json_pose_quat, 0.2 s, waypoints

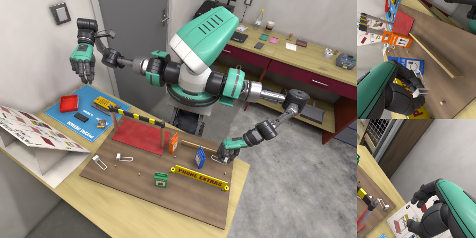R 380 -385 322, 33 11 -94, 89 31 35, 30, tips 14 25 124, 24 69 125, 6 70 125, -10 40 66, -22 39 59. L 415 255 98, 46 1 -89, 13 99 8, 8, tips 15 -33 124, 24 -56 126, 6 -57 125, -10 -41 57, -22 -42 51. Base. Camera 869 113 808, -64 -14 -75, -30 95 8
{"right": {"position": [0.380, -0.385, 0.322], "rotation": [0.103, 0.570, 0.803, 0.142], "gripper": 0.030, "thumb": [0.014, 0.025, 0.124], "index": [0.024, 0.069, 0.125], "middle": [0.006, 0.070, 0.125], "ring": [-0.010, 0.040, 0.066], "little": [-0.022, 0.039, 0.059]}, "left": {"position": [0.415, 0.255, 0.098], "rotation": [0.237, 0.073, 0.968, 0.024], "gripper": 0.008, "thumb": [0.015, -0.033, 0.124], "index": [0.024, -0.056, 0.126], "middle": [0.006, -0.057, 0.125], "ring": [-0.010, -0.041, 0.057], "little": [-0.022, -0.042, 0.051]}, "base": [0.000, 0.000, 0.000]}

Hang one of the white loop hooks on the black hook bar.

{"right": {"position": [0.381, -0.385, 0.322], "thumb": [0.015, 0.025, 0.124], "ring": [-0.010, 0.040, 0.065], "little": [-0.021, 0.039, 0.059]}, "left": {"position": [0.419, 0.227, 0.146], "rotation": [0.234, 0.193, 0.953, -0.015], "gripper": 0.000, "thumb": [0.016, -0.046, 0.121], "index": [0.022, -0.049, 0.123], "middle": [0.006, -0.051, 0.123], "ring": [-0.011, -0.042, 0.056], "little": [-0.021, -0.041, 0.052]}}
